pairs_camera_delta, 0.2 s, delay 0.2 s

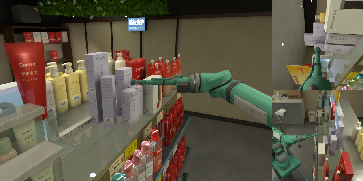R -17 -32 686, -99 -3 15, 5 86 50, 40. Camera 1652, -1 -95 -30

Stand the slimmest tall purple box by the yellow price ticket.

position x=-19 y=+2 z=-3 rotation rx=-0.1 ry=-1.9 rz=-0.3
